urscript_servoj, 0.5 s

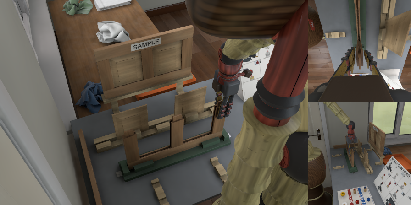R joints 13 1 33 105 0 40 -107, 492 -101 999, 1 0 -100, 100 7 1, 31. Torso joints 243. Camera -162 338 1841, 67 -18 -72, -29 -95 -4
servoj([0.2203, 0.0157, 0.5694, 1.8347, 0.0059, 0.7063, -1.8613])
rq_move(195)
set_torso([0.243])

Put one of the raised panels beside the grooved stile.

servoj([0.2213, 0.0054, 0.5577, 1.8331, 0.0068, 0.7293, -1.8627])
rq_move(175)
